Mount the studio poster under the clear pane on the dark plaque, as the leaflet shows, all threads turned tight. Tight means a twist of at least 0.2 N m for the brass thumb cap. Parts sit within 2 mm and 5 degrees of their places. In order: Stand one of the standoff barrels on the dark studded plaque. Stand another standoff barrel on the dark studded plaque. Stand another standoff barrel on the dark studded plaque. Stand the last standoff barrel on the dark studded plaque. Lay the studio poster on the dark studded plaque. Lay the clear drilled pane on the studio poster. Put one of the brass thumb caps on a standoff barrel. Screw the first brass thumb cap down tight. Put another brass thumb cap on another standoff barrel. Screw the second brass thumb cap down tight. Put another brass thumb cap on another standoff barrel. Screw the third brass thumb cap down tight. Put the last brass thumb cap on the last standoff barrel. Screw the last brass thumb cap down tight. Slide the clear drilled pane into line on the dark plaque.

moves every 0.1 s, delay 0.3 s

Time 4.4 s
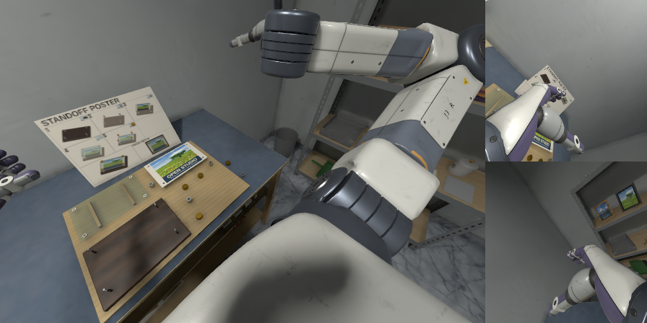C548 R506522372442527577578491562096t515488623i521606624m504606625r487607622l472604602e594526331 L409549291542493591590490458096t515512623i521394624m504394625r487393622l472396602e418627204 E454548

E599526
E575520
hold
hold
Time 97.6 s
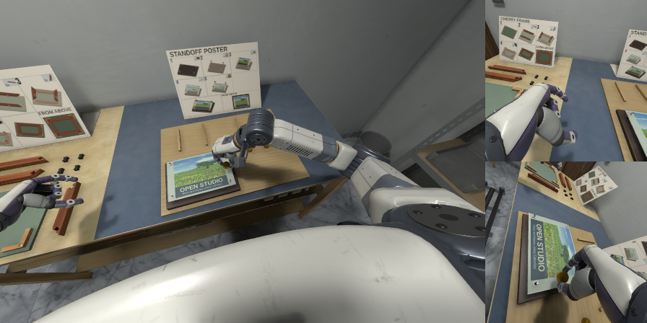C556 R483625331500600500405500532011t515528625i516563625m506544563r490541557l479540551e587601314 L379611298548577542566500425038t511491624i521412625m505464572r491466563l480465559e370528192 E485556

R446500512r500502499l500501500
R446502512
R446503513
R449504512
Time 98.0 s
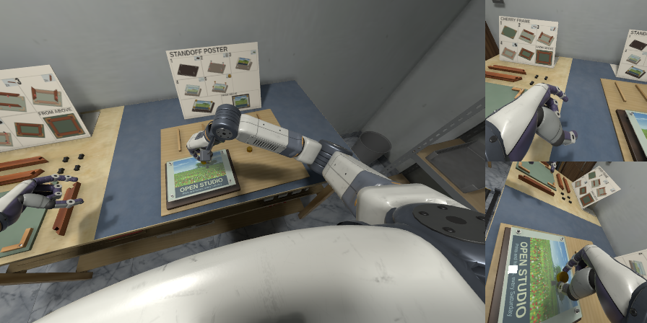C556 R462625336500600499405500532011t515528625i516563625m506545563r490541556l478541551e565602320 L379611298548577542566500425038t511491624i521412625m505464572r491466563l480465559e369528192 E485556

R456505510
R466506508
R477504506
R486503504
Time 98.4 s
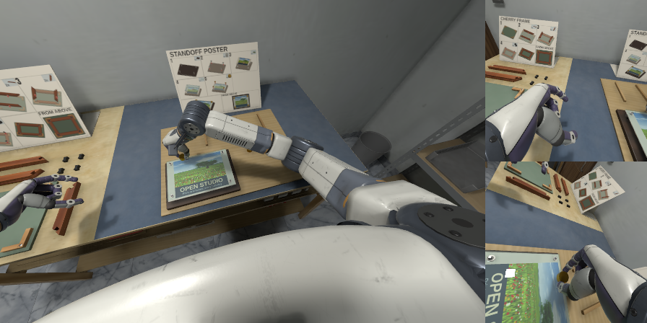C556 R441626341500600499405501532011t515528625i516563625m506545563r490543556l478542551e545600322 L379611298548577542566500425038t511491624i521412625m505464572r491466563l480465559e370528192 E485556

R492501503
R497501502
R499500501
hold
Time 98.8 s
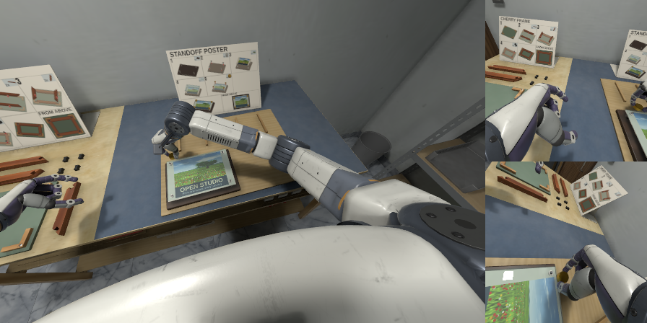C556 R432628343500600500405500532011t515528625i516563625m506545563r490543556l478542551e535598321 L380611298548577542566500425038t511491624i521412625m505464572r491466563l480465559e370528192 E485556

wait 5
R498500495
R497500490
R495501486e497500499
R495501487
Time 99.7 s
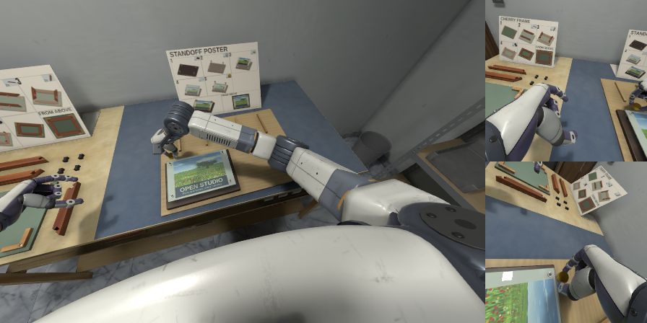C556 R432628343500600500405500532011t515528625i516563625m506545563r490543556l478542551e534598321 L379611298548577542566500425038t511491624i521412625m505464572r491466563l480465559e370528192 E485556

R496502491
R498503495
R500505499
R500506500
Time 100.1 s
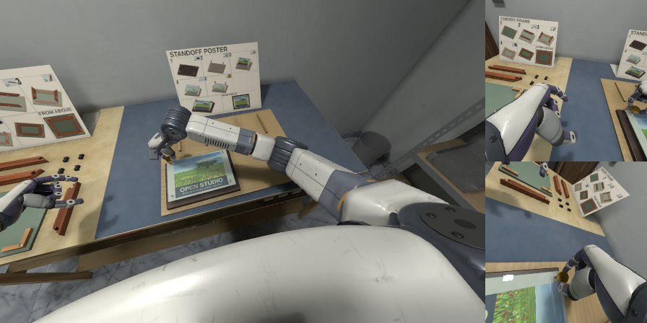C556 R430628339500600500405500532011t515528625i516563625m506545563r490543556l478542551e533598321 L379611298548577542566500425038t511491624i521412625m505464572r491466563l480465559e369528192 E485556

R501506500
R500505500
R500504500
R500503500
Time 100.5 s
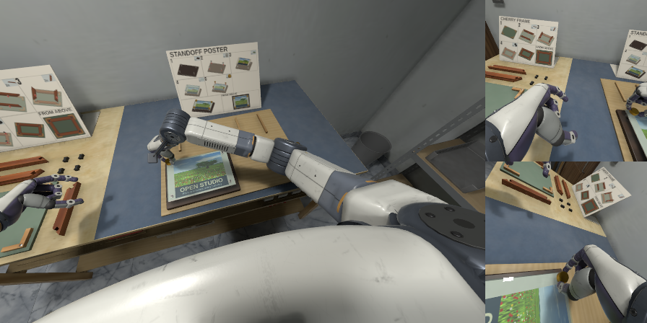C556 R429630337500600500405500532011t515528625i516563625m506545563r490543556l478542551e533599320 L379611298548577542566500425038t511491624i521412625m505464572r491466563l480465559e370528192 E485556

hold
hold
Rt501504499i501496499m500500501r500500501l500500501
Rt500496500i500504500m500500502r500499502
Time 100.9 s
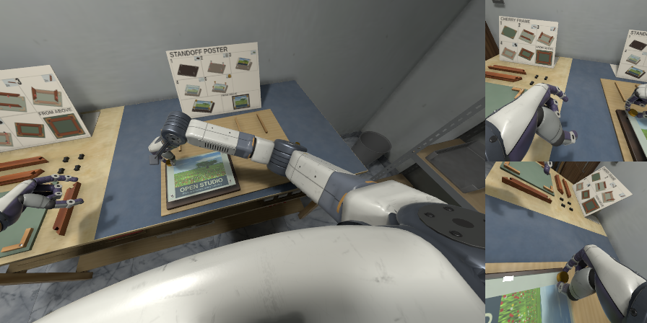C556 R429631337500600500405500532011t515528625i516563625m506545563r490543556l478542551e533600320 L379611298548577542566500425038t511491624i521412625m505464572r491466563l480465559e369528192 E485556

Rt498495500i501505500m500500503l500499502
Rt493497500i507503500m500500503r500499502l501499502
Rt487502500i512498500r500500502l501499502
Rt485507500i514493500m500500502r500500502
Rt490508500i509492500l500500501
Rt498509500i502492499m500500502r500500501l500500501
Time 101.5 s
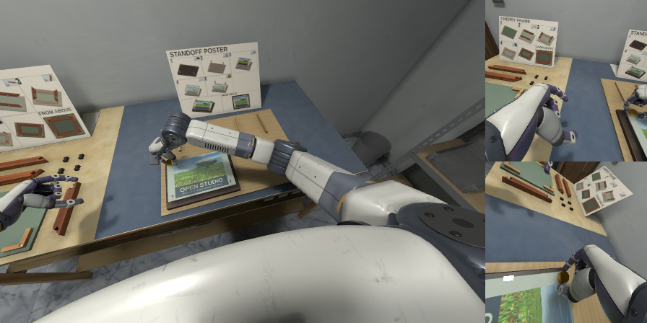C556 R430632337500600500405500532017t511524625i520567625m506545566r490542558l478541553e533600320 L379611298548577542566500425038t511491624i521412625m505464572r491466563l480465559e370528192 E485556

Rt506510499i496490498r500500501l500500501
Rt509511499i494490497
Rt509506500i495493498
Ri495494498r500500501
